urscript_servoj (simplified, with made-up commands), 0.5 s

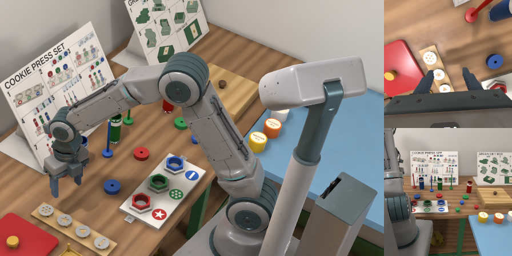R joints -23 29 0 107 0 44 31, 509 191 98, 0 -1 -100, -13 -99 1, 64. Torso joints 532. Base. Camera -344 1019 1367, 39 -65 -65, -78 -61 13
servoj([-0.4066, 0.5061, -0.0019, 1.8658, -0.0082, 0.7708, 0.5404])
rq_move(107)
set_torso([0.532])
set_base([0.000, 0.000, 0.0000])

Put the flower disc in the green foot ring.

servoj([-0.4561, 0.6282, 0.0201, 1.7178, -0.0199, 0.7922, 0.5490])
set_base([0.000, 0.000, -0.0001])
